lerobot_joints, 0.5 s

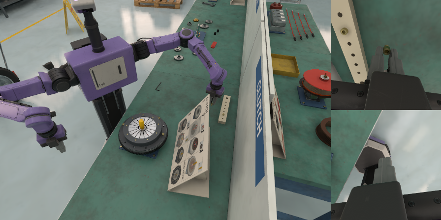R joints 169 80 23 120 -35 -118 85, 400 -369 211, -1 1 -100, -20 -98 0, 0. L joints 117 72 51 88 -54 -92 -31, 506 472 81, 1 0 -100, -94 -33 -1, 12. Torso joints 760. Base. Camera 1044 -258 927, -57 39 -73, 59 81 -2
{"right_j1.pos": 169.3, "right_j2.pos": 80.2, "right_j3.pos": 23.0, "right_j4.pos": 119.8, "right_j5.pos": -35.3, "right_j6.pos": -117.8, "right_j7.pos": 84.8, "right_grip.pos": 0, "left_j1.pos": 116.6, "left_j2.pos": 71.8, "left_j3.pos": 51.5, "left_j4.pos": 88.2, "left_j5.pos": -54.3, "left_j6.pos": -91.9, "left_j7.pos": -30.6, "left_grip.pos": 13, "t1.pos": 760.1, "forward.pos": 0.0, "left.pos": 0.0, "turn_left.pos": 0.0}

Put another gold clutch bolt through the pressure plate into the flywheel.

{"right_j1.pos": 169.2, "right_j2.pos": 80.2, "right_j3.pos": 23.0, "right_j4.pos": 119.7, "right_j5.pos": -35.4, "right_j6.pos": -117.7, "right_j7.pos": 84.7, "right_grip.pos": 0, "left_j1.pos": 125.3, "left_j2.pos": 81.7, "left_j3.pos": 51.3, "left_j4.pos": 121.8, "left_j5.pos": -56.3, "left_j6.pos": -102.0, "left_j7.pos": -33.9, "left_grip.pos": 0, "t1.pos": 760.2, "forward.pos": 0.0, "left.pos": 0.0, "turn_left.pos": 0.0}
